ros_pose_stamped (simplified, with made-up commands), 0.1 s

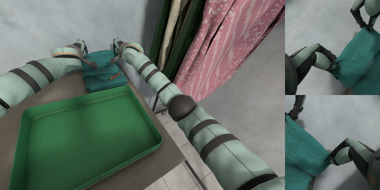R 890 -127 870, 63 10 -77, 76 12 64, 0, tips 11 29 105, 14 42 105, 3 43 106. L 868 24 869, 64 -9 -76, -76 11 -64, 3, tips 13 -29 105, 20 -44 106, 4 -45 106. Base. Head -21 24. Camera 283 -33 1159, 63 -32 -71, -32 -94 13
right_pose: {position: {x: 0.8899, y: -0.1269, z: 0.8699}, orientation: {x: 0.610, y: 0.715, z: 0.261, w: 0.222}}
right_gripper: {position: 0.0003}
right_thumb: {thumb_x: 0.0109, thumb_y: 0.0294, thumb_z: 0.1050}
right_index: {index_x: 0.0143, index_y: 0.0418, index_z: 0.1051}
right_middle: {middle_x: 0.0027, middle_y: 0.0427, middle_z: 0.1064}
left_pose: {position: {x: 0.8680, y: 0.0244, z: 0.8694}, orientation: {x: -0.614, y: 0.711, z: -0.258, w: 0.226}}
left_gripper: {position: 0.0030}
left_thumb: {thumb_x: 0.0134, thumb_y: -0.0291, thumb_z: 0.1046}
left_index: {index_x: 0.0197, index_y: -0.0445, index_z: 0.1061}
left_middle: {middle_x: 0.0045, middle_y: -0.0448, middle_z: 0.1063}
base: {forward: 0.0000, left: 0.0000, turn_left: 0.000}
head: {pan: -0.359, tilt: 0.422}

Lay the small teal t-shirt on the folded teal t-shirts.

right_pose: {position: {x: 0.8917, y: -0.1265, z: 0.8684}, orientation: {x: 0.610, y: 0.714, z: 0.261, w: 0.222}}
right_gripper: {position: 0.0000}
right_thumb: {thumb_x: 0.0144, thumb_y: 0.0492, thumb_z: 0.0979}
right_index: {index_x: 0.0166, index_y: 0.0288, index_z: 0.0994}
right_middle: {middle_x: 0.0036, middle_y: 0.0349, middle_z: 0.1020}
left_pose: {position: {x: 0.8698, y: 0.0249, z: 0.8678}, orientation: {x: -0.614, y: 0.711, z: -0.259, w: 0.226}}
left_gripper: {position: 0.0000}
left_thumb: {thumb_x: 0.0143, thumb_y: -0.0470, thumb_z: 0.0980}
left_index: {index_x: 0.0169, index_y: -0.0313, index_z: 0.1003}
left_middle: {middle_x: 0.0043, middle_y: -0.0374, middle_z: 0.1025}
base: {forward: -0.0064, left: -0.0012, turn_left: 0.000}
